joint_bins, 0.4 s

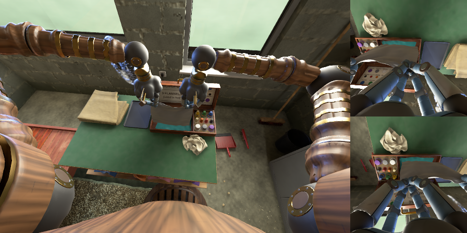R joints 37 82 -89 125 81 -90 42, 539 -40 1143, 6 9 -99, 70 71 10, 0, tips 0 -9 181, 12 -2 181, -2 10 181, -14 3 182. L joints 50 100 -100 129 90 -71 33, 540 144 1144, 5 -8 -100, -70 71 -9, 0, tips 0 10 181, 11 4 184, 1 -9 183, -10 -1 183. Torso joints 477. Camera 105 3 1707, 53 4 -85, 7 -100 0

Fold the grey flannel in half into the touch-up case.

128 128 127 128 127 128 128 0 128 128 128 128 128 128 128 128 128 128 128 128 128 127 127 128 127 128 128 0 128 128 128 128 128 128 128 128 128 128 128 128 128
